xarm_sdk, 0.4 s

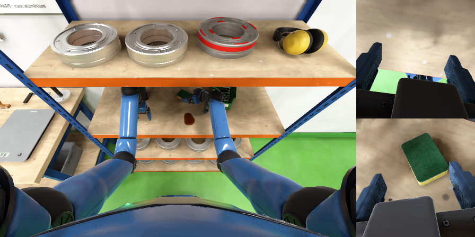R 723 -74 82, 62 50 -60, 63 -78 0, 94. L 568 216 63, 0 0 -100, 0 -100 0, 94. Camera 101 0 749, 56 0 -83, 0 -100 0
right.set_servo_cartesian([723.5, -74.5, 81.9, 179.8, -52.9, 39.1])
right.set_gripper_position(850)
left.set_servo_cartesian([567.6, 215.7, 62.6, -180.0, 0.0, 0.0])
left.set_gripper_position(850)

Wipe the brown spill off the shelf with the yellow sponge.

right.set_servo_cartesian([745.6, -69.0, 69.5, 180.1, -51.1, 39.4])
left.set_servo_cartesian([567.5, 215.7, 62.7, -180.0, 0.0, 0.0])
